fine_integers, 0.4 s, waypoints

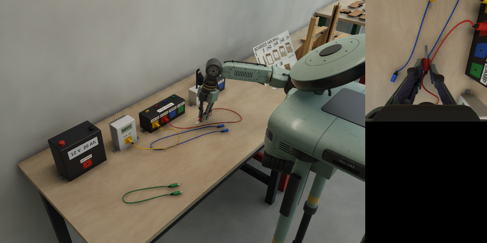R 669 -85 895, 7 15 -99, 99 7 8, 16. Base. Camera -128 875 1767, 56 -58 -59, -72 -69 -1
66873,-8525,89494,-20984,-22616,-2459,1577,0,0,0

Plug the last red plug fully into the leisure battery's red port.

67041,3377,90432,-25909,-19030,-4667,0,5,1,0
